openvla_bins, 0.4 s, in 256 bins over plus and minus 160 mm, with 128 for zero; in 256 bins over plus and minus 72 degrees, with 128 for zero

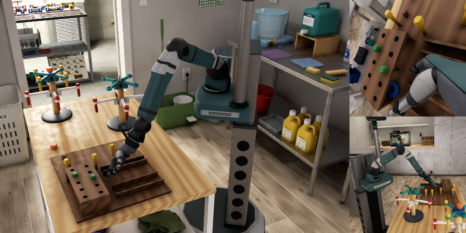R -251 231 1518, -21 69 -69, -52 52 68, 70, tips 15 -12 123, 15 102 125, 6 43 75. Base. Camera 978, 0 -89 -46

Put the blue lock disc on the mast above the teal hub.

126 142 107 128 126 127 185 128 128 128 128 128 128 128 128 128 128 128 128
